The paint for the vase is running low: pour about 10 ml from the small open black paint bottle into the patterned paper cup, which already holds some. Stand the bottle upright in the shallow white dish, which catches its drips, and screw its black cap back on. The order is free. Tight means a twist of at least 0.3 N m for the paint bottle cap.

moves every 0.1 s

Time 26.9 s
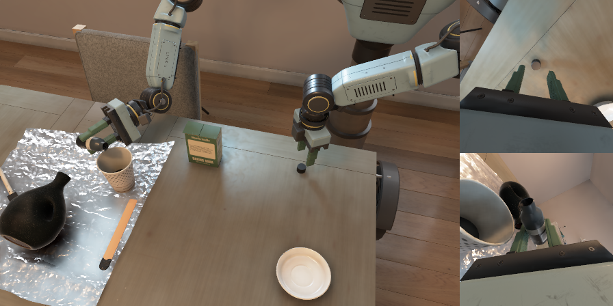C549 R409673399428510431474404513032e470615486 L549692407500600500528500404046e616605404

R502497499491499484500
R502496499491500484500
R502495499492500484500
R501494499492500485500
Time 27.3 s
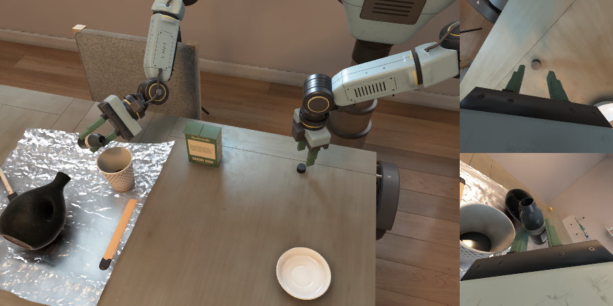C549 R410671399432519429451416525032e469612490 L549692407500600500528500404046e616605404

R499495500493500487500
R497497502494499489500
R497498502495499491500
R498499502497500493500
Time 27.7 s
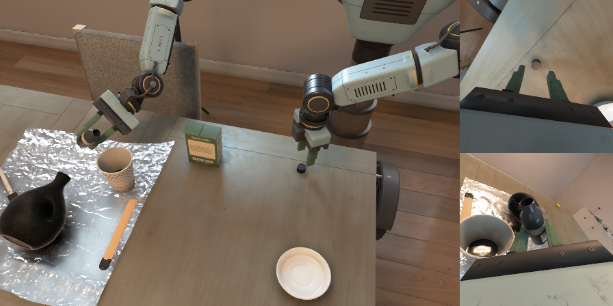C549 R409670399436523427438428531032e468610493 L549692407500600500528500404046e616605404

R499499500498500496500
R500499500
hold
hold
